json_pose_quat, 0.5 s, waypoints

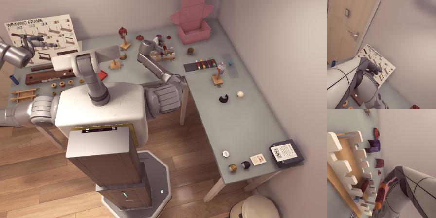R 778 -299 876, 11 -76 -65, 99 10 5, 48, tips 11 7 134, 17 95 136, 7 49 68, -11 47 60. L 542 340 1198, 66 -62 -43, -63 -76 14, 104, tips 9 10 133, 25 -112 135, 6 -113 135, -11 -113 131. Base. Camera -411 -188 1954, 53 -4 -85, -9 -100 -1
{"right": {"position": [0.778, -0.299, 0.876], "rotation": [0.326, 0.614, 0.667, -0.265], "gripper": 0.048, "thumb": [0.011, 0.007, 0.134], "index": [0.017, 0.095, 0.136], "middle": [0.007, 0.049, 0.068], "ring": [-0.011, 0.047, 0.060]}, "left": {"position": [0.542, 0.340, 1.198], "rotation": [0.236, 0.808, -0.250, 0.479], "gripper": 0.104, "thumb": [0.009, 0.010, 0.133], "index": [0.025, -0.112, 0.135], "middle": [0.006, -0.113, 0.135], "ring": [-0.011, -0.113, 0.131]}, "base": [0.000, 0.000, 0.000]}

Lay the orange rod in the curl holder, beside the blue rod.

{"right": {"position": [0.778, -0.299, 0.857], "rotation": [0.327, 0.611, 0.670, -0.265], "gripper": 0.033, "thumb": [0.013, 0.033, 0.132], "index": [0.018, 0.069, 0.134], "middle": [0.007, 0.048, 0.068], "ring": [-0.011, 0.046, 0.061]}}
